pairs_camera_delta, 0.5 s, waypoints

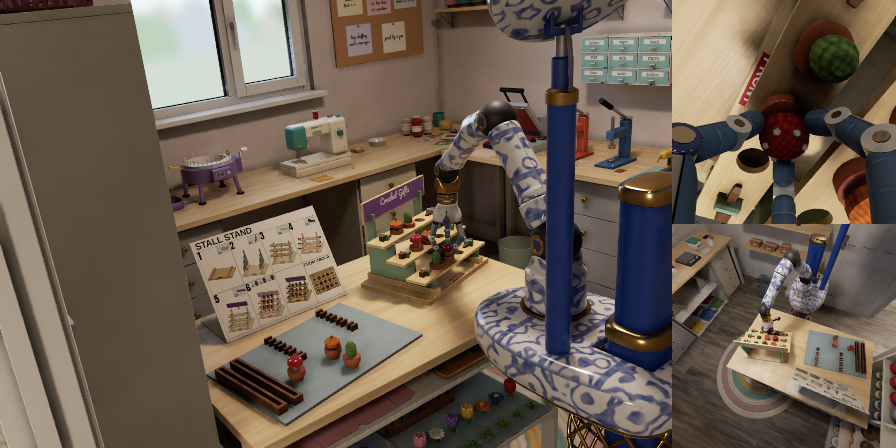R 346 73 1937, 6 94 33, -75 -18 63, 34, tips 0 -25 146, 22 13 146, -22 12 146. Base. Camera 1661, -10 -94 -33

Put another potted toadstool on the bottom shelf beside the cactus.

position x=+1 y=+2 z=+0 grip=+9 thumb thumb_x=+0 thumb_y=-6 thumb_z=+0 index index_x=+5 index_y=+3 index_z=+0 middle middle_x=-4 middle_y=+3 middle_z=+0
